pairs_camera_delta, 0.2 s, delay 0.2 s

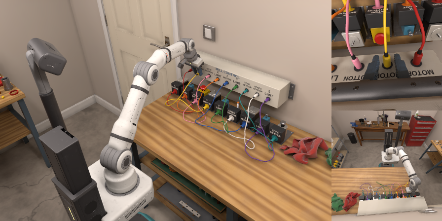R 190 -222 1829, 35 57 74, -70 -37 61, 30. Base. Camera 1110, -9 -80 -59

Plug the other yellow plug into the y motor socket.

position x=-6 y=-3 z=-9 rotation rx=-0.1 ry=+0.0 rz=+0.1 | base forward=+0 left=+0 turn_left=+0.0
